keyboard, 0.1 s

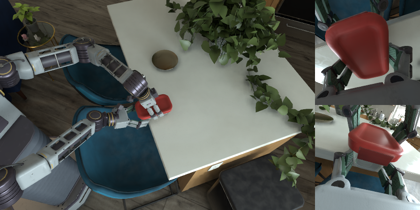R -64 957 489, 89 34 30, 32 0 -95, 76. L -4 905 509, 32 94 11, -33 0 95, 97. Camera 1876, 1 87 50, 100 -1 0

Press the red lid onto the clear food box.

R> x12 L> x10
